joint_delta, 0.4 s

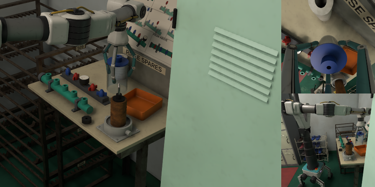R joints 84 -2 -92 38 -93 83 -75, 661 98 77, 0 0 -100, 42 -91 0, 80, tips 0 -45 199, 41 24 199, -40 23 199. Torso joints 360. Base. Camera 63 -1421 951, 36 78 -50, 92 -40 5

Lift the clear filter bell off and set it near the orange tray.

R494506497513495489503485t500513498i481489497m519490497 B500500500
